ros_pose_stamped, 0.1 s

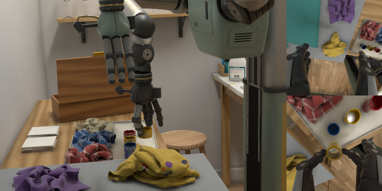R 380 145 106, 1 1 -100, -60 -80 -1, 38, tips 0 -29 145, 23 78 145, 0 26 146, -23 79 145. L 495 382 331, -1 0 -100, 0 -100 0, 126, tips 0 76 145, 23 -74 147, 0 -74 147, -23 -74 147. Base. Camera 665 1471 511, -21 -95 -22, -97 22 -5
right_pose: {position: {x: 0.3805, y: 0.1450, z: 0.1063}, orientation: {x: -0.948, y: 0.318, z: -0.005, w: 0.005}}
right_gripper: {position: 0.0379}
right_thumb: {thumb_x: 0.0000, thumb_y: -0.0293, thumb_z: 0.1447}
right_index: {index_x: 0.0230, index_y: 0.0779, index_z: 0.1451}
right_middle: {middle_x: 0.0000, middle_y: 0.0263, middle_z: 0.1462}
right_ring: {ring_x: -0.0230, ring_y: 0.0785, ring_z: 0.1447}
left_pose: {position: {x: 0.4947, y: 0.3819, z: 0.3307}, orientation: {x: -1.000, y: 0.000, z: 0.006, w: 0.000}}
left_gripper: {position: 0.1261}
left_thumb: {thumb_x: 0.0000, thumb_y: 0.0757, thumb_z: 0.1449}
left_index: {index_x: 0.0230, index_y: -0.0740, index_z: 0.1466}
left_middle: {middle_x: 0.0000, middle_y: -0.0740, middle_z: 0.1466}
left_ring: {ring_x: -0.0230, ring_y: -0.0740, ring_z: 0.1466}
base: {forward: 0.0000, left: 0.0000, turn_left: 0.000}

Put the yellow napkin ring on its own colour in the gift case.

right_pose: {position: {x: 0.3877, y: 0.1224, z: 0.1437}, orientation: {x: -0.945, y: 0.326, z: -0.003, w: 0.002}}
right_gripper: {position: 0.0231}
right_thumb: {thumb_x: 0.0000, thumb_y: -0.0184, thumb_z: 0.1419}
right_index: {index_x: 0.0230, index_y: 0.0776, index_z: 0.1453}
right_middle: {middle_x: 0.0000, middle_y: 0.0109, middle_z: 0.1419}
right_ring: {ring_x: -0.0230, ring_y: 0.0786, ring_z: 0.1446}
